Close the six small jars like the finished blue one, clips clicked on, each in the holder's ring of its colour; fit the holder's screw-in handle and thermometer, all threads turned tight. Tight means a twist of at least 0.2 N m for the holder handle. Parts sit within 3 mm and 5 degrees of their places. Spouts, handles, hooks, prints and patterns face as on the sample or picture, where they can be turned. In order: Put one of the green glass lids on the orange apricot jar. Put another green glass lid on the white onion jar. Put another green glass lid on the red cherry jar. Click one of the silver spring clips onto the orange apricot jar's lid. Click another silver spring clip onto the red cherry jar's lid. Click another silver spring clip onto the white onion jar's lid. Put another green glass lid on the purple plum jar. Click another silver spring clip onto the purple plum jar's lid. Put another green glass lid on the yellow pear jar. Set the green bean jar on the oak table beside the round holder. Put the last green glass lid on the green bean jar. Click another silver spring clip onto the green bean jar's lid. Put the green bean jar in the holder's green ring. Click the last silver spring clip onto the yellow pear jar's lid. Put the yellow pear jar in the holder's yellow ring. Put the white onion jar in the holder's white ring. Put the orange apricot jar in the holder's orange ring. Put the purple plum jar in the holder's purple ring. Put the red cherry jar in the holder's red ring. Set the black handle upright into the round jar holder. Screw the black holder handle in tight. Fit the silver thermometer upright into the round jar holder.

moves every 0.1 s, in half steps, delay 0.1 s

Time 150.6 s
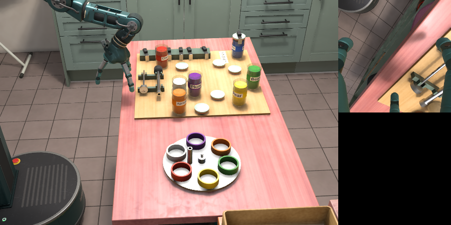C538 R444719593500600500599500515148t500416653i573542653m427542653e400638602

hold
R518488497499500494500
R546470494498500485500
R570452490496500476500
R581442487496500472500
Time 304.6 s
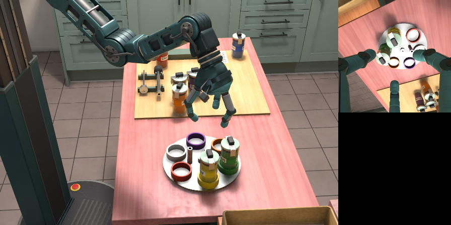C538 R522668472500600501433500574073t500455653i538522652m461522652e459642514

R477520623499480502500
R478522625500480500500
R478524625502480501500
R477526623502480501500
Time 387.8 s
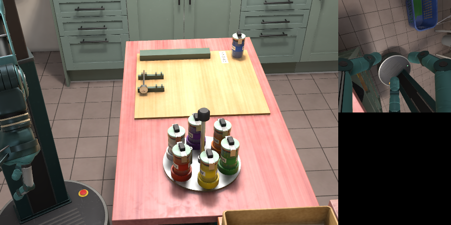C538 R402669407466593489427481566053t500465652i530517653m470518652e388648478

R500496507 B507500498
R502494508 B515500519
B531501538
R510504495 B544502550
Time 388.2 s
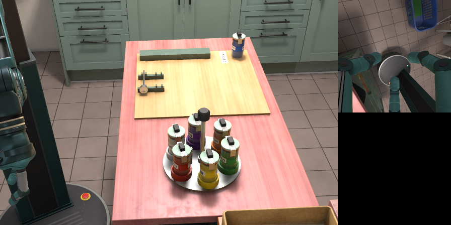C538 R406667405467594488426482565053t500465652i530517653m470518652e389648473

B549502555
R513512487 B545502550
B534501538
R492490514 B517500520
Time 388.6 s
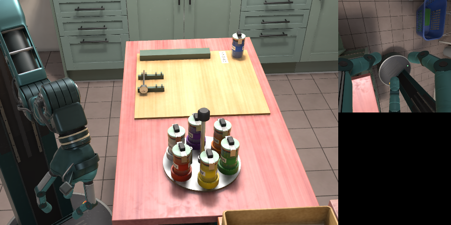C538 R442670395468593484417481552053t500465652i530517653m470518652e412648463

R482486517
hold
hold
hold
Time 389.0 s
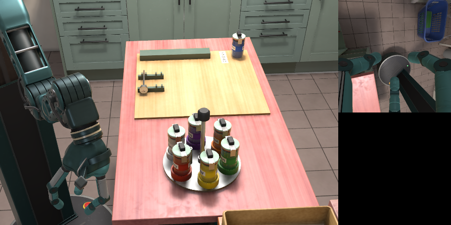C538 R443668398469593482416482551053t500465652i530517653m470518652e417648461

hold
R510506492
hold
hold
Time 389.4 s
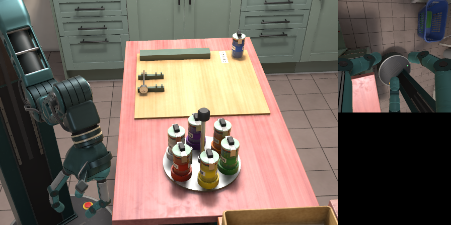C538 R445669396469593483416481551053t500465652i530517653m470518652e416648461

hold
R520458484492492497500i499499500
R549424467485480498500t500504500i496498500m504498500
R573420475483462504500
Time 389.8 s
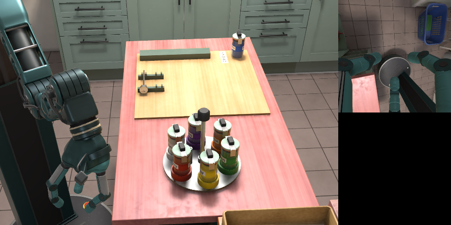C538 R447662394471593478414485548053t500465652i530517653m470518652e418647460

R584434494484448511500
R586450509483440515500t500506498i490494496m509495497
R587468519487438518500t500501501i499500500m501499501
R587484526488438519500t500506499i492495498m507496498
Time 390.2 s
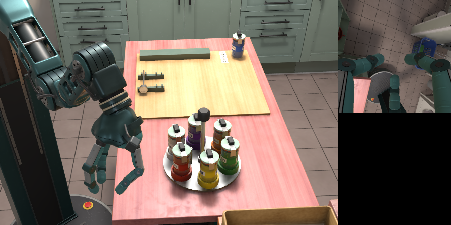C538 R465649393476587456403480513038t500472651i522513651m477513651e427638459

R588492529489438517500t500498501i504502501m497502501
R590502537489436517500i504502501m497502501
R590506545488436516500
R589508553489436514500
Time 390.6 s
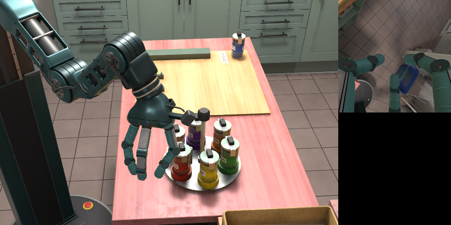C538 R485648400490580441411466470041t500471652i525514652m475514652e435635464

R588512560490436513500
R588516567490436513500
R585522572491436511500
R582526580492436509500
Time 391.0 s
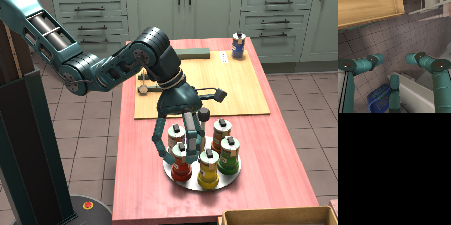C538 R505651414513574434438454436043t500470652i526515652m474515652e440636471

R580528588492436509500
R575528594493436507500
R569530597494438506500
R560532601495440504500
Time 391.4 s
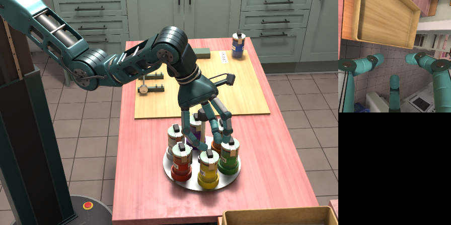C538 R523657434538572442477447418043t500470652i526515652m474515652e444637479

R553534604495442504500
R547536610496442502500
R540536610499442502500
R532536612499442502500
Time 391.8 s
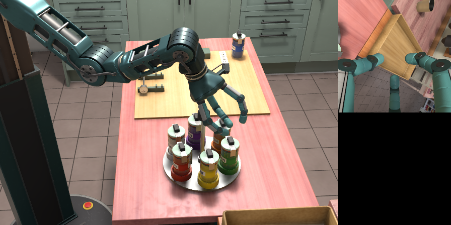C538 R534665458558572461515444419043t500470652i526515652m474515652e447639487

R525536615500444500500
R517538617503446499500
R509540617503446499500
R501538616503446499500
